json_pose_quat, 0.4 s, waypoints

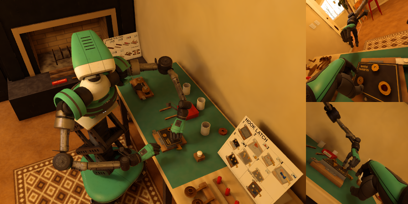R 509 -8 77, 25 68 -68, 23 65 73, 20, tips 15 22 124, 15 71 125, 6 43 74, -10 40 66, -21 40 59. L 530 151 62, -1 0 -100, -18 98 0, 22, tips 14 -21 124, 15 -73 126, 6 -43 74, -10 -40 66, -21 -39 59. Base. Camera 1132 -800 1389, -46 57 -68, 79 61 -3
{"right": {"position": [0.509, -0.008, 0.077], "rotation": [0.070, 0.156, 0.904, 0.391], "gripper": 0.020, "thumb": [0.015, 0.022, 0.124], "index": [0.015, 0.071, 0.125], "middle": [0.006, 0.043, 0.074], "ring": [-0.010, 0.040, 0.066], "little": [-0.021, 0.040, 0.059]}, "left": {"position": [0.530, 0.151, 0.062], "rotation": [0.004, 0.090, -0.996, 0.000], "gripper": 0.022, "thumb": [0.014, -0.021, 0.124], "index": [0.015, -0.073, 0.126], "middle": [0.006, -0.043, 0.074], "ring": [-0.010, -0.040, 0.066], "little": [-0.021, -0.039, 0.059]}, "base": [0.000, 0.000, 0.000]}

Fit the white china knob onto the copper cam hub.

{"right": {"gripper": 0.019, "thumb": [0.015, 0.023, 0.124], "index": [0.015, 0.072, 0.125], "middle": [0.006, 0.043, 0.073], "little": [-0.022, 0.040, 0.059]}, "left": {"position": [0.530, 0.151, 0.107], "index": [0.015, -0.073, 0.125], "ring": [-0.010, -0.040, 0.065]}}
